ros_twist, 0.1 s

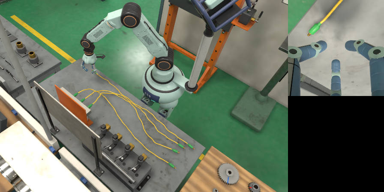R 252 -403 940, 0 -1 -100, 95 30 0, 39, tips 0 -27 147, 23 14 147, -24 14 147. Base. Camera 981 515 2117, -53 -33 -78, -63 77 10

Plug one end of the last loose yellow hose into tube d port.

twist: {linear: {x: -0.106, y: -0.066, z: -0.089}, angular: {x: 0.01, y: 0.02, z: -0.45}}
gripper: {position: 0.039}
thumb: {thumb_x: 0.000, thumb_y: 0.000, thumb_z: 0.000}
index: {index_x: 0.000, index_y: 0.000, index_z: 0.000}
middle: {middle_x: 0.000, middle_y: 0.000, middle_z: 0.000}
cmd_vel: {linear: {x: 0.000, y: 0.000}, angular: {z: 0.00}}
